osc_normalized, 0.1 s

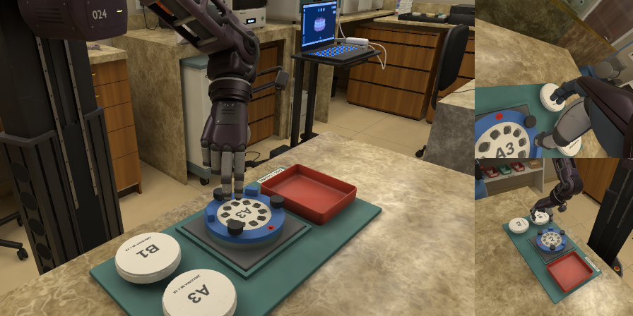R 508 -227 142, 0 0 -100, 30 -96 0, 58, tips 13 3 105, 20 73 105, 5 76 105, -9 34 56, -18 33 50. Base. Camera 699 -678 427, -34 82 -45, 92 39 0

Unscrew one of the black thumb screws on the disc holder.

[0.003, -0.006, -0.031, 0.001, 0.001, -0.194, 0.06, 0.000, 0.025, 0.001, 0.000, 0.017, -0.001, 0.000, -0.019, 0.000, 0.000, 0.000, 0.000, 0.000, 0.000, 0.000, 0.000, 0.000, 0.000]
